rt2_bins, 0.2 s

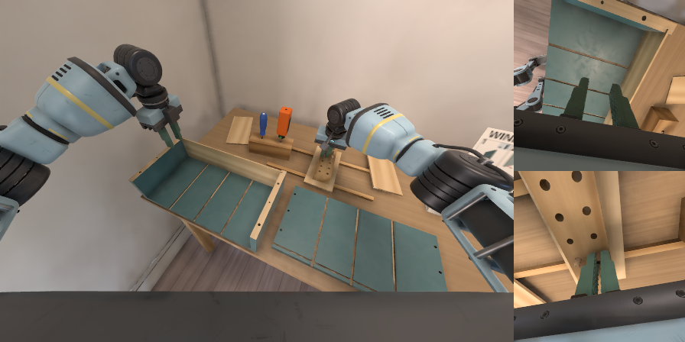R 689 -279 73, 16 -7 -99, 41 91 0, 6. L 602 259 218, 1 0 -100, 94 -35 0, 30. Base. Head 0 50. Camera 183 0 565, 64 0 -77, 0 -100 0

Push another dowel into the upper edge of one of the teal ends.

0 128 128 128 128 128 128 255 128 128 128 128 128 128 185 128 128 128 128 128
